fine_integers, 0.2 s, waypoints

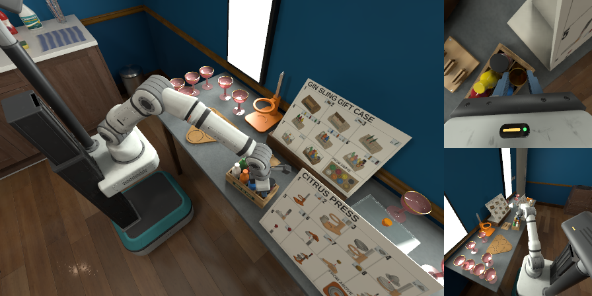R 385 -607 97, 17 -15 -97, -66 -75 0, 37. Base. Camera 9 -796 857, 40 47 -79, 77 -64 0
38530,-60743,9687,28451,-10746,3234,3682,0,0,0

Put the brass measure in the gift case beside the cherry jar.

38530,-60742,9548,28444,-10743,3240,0,3,-2,6
